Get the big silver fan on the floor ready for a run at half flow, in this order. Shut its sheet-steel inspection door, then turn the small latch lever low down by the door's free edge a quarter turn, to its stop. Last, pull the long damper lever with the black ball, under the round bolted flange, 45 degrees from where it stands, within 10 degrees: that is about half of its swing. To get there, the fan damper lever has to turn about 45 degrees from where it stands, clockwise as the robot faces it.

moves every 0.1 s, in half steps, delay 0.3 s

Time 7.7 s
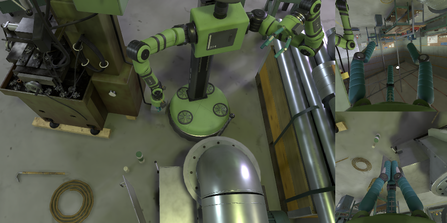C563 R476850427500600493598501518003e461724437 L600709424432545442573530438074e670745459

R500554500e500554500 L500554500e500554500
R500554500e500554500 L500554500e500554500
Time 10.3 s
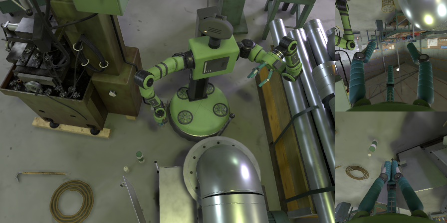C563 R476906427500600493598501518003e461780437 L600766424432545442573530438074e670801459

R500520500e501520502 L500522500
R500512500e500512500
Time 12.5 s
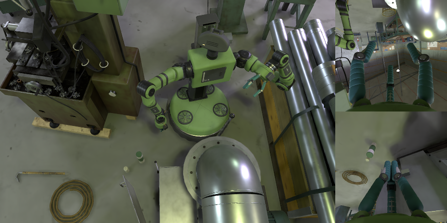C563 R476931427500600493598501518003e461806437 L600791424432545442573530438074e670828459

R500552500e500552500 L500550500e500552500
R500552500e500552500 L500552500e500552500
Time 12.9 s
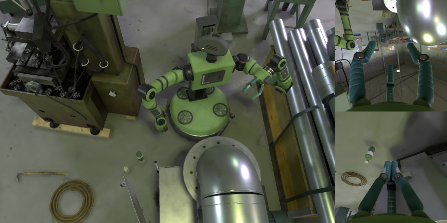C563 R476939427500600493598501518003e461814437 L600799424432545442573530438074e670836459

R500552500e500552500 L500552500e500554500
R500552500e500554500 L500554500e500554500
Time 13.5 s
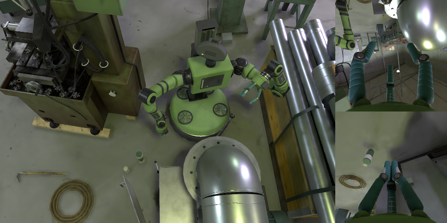C563 R476951427500600493598501518003e461826437 L600811424432545442573530438074e670848459

R500552500e500552500 L498552500e500552500
R500550500e500550500 L500550500e500550500
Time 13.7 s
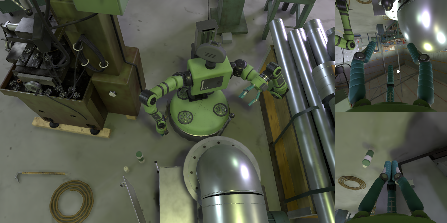C563 R476955427500600493598501518003e461830437 L600815424432545442573530438074e670852459

R500548500e500550500 L500548500e500550500
R500548500e500548500 L500548500e500548500
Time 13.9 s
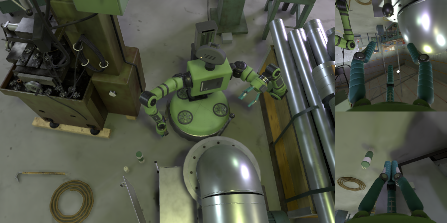C563 R476960427500600493598501518003e461835437 L600820424432545442573530438074e670856459

R500550500e500550500 L500550500e500550500
R500550500e500550500 L500550500e500550500
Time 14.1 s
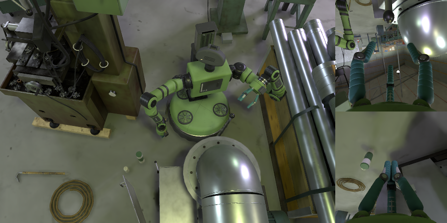C563 R476964427500600493598501518003e461839437 L600824424432545442573530438074e670860459

R500550500e500550500 L500550500e500550500
R500548500e502548500 L500548500e500548500
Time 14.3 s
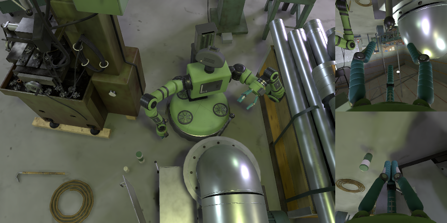C563 R476967427500600493598501518003e461842437 L600827424432545442573530438074e670864459

R500552500e500552500 L500552500e500552500
R500552500e502552500 L500552500e500552500
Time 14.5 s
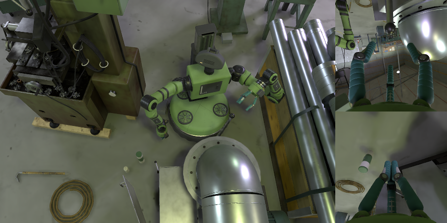C563 R476972427500600493598501518003e461847437 L600832424432545442573530438074e670868459

R500552500e502552500 L500552500e498552500
R500546500e503546503 L500546500e499548498
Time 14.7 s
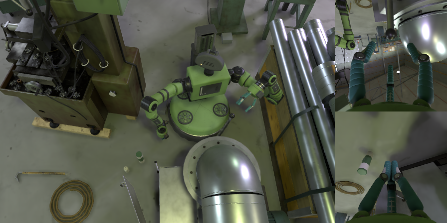C563 R476975427500600493598501518003e461850437 L600835424432545442573530438074e670872459

R500538500e505538503 L500540500e497542497
R500528500e506528501 L500530500e497532497
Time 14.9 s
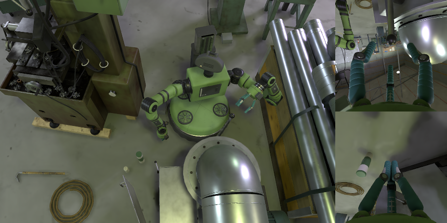C563 R476980427500600493598501518003e461855437 L600840424432545442573530438074e670876459

R500518500e504518501
Re502510499
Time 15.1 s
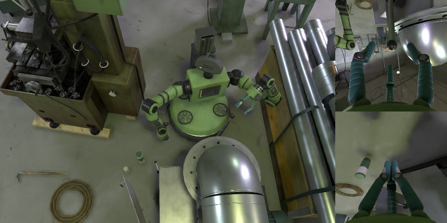C563 R476983427500600493598501518003e461858437 L600843424432545442573530438074e670880459

hold
R500502500
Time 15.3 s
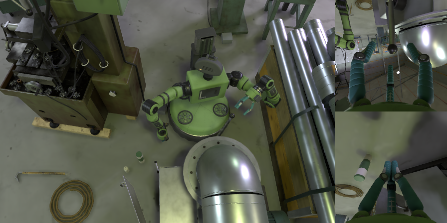C563 R476986427500600493598501518003e461861437 L600846424432545442573530438074e669883459

hold
hold
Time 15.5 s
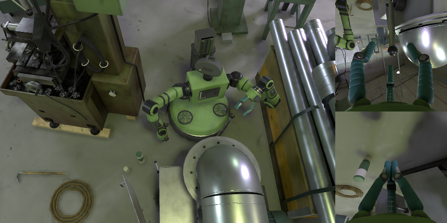C563 R476987427500600493598501518003e462862437 L600847424432545442573530438074e669884459

R485496484494504501500 L500502500
R468490468486508499500
R442482439476512498500
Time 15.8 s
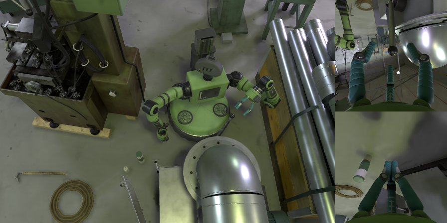C563 R476987427500600493598501518003e462862437 L600847424432545442573530438074e669884459

R423476423470516497500
R409470405464520498500
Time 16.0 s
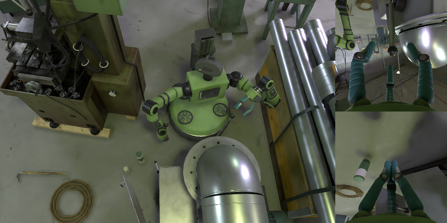C563 R475987426500600492598502517003e461862437 L600847424432545442573530438074e669884459

R402468399461522499500
R401468395459524499500
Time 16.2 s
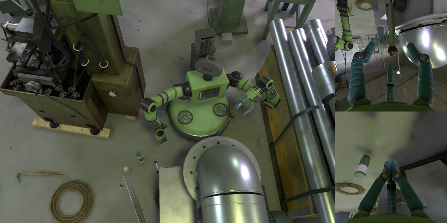C563 R471985421500599485599502514003e458861441 L600847424432545442573530438074e669884459

R400470393457524498500
R400472393457524498500
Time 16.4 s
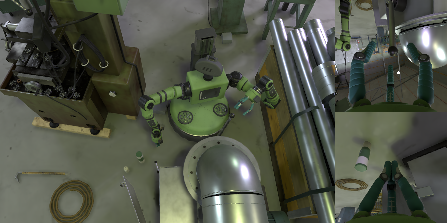C563 R464983414500597476600502508003e454861446 L600847424432545442573530438074e669884459

R398472392457522498500
R398472392459522499500
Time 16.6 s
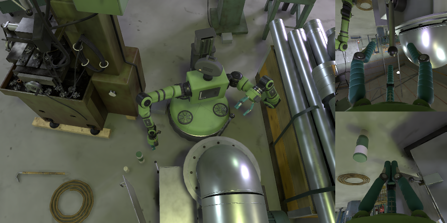C563 R456980406498594465600503501003e450862452 L600847424432545442573530438074e669884459

R400472393459522499500
R400472393457524498500
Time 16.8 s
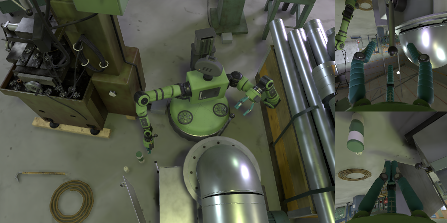C563 R448978397496589454600501495003e446866457 L600847424432545442573530438074e669884459

R402472393457524498500
R410474401462522497500
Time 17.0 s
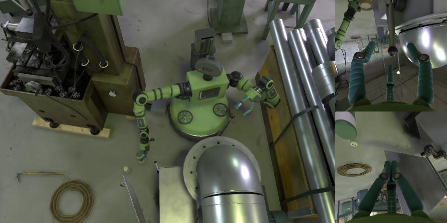C563 R440976388494583445599500489003e442871461 L600847424432545442573530438074e669884459

R421476408466518498500
R430476420469516499500
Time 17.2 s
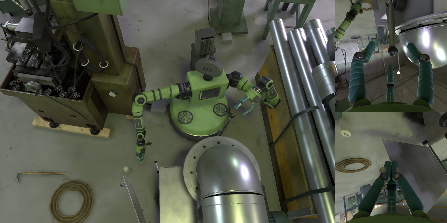C563 R432974380490577437598498483003e440876463 L600847424432545442573530438074e669884459

R440480433473514500500
R449482447480512499500e501592515
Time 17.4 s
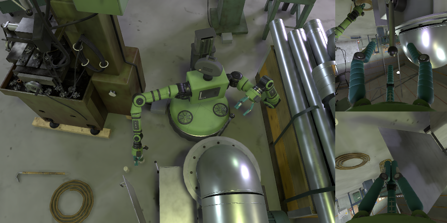C563 R425972372487570430597495477003e438884465 L600847424432545442573530438074e669884459

R457484453482510500500e506586512
R463486456484510498500e510580500
